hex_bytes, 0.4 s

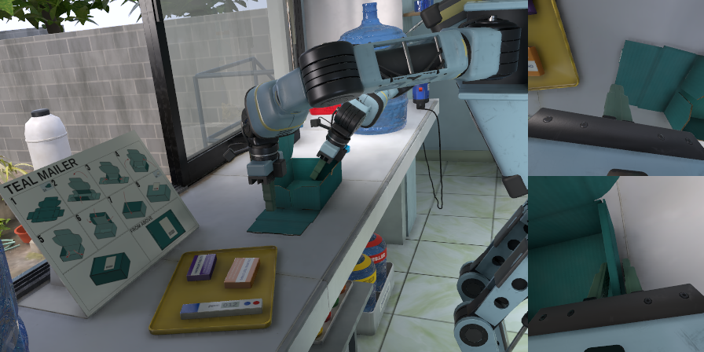R 104 498 1483, -52 83 20, 36 0 93, 23. L -35 448 1130, 0 100 -1, 38 0 92, 0. Base. Camera 524, -4 31 95, 99 11 0

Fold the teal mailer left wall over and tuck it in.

800800800800800800CA27F97538EC7F68057EBFF0800800800
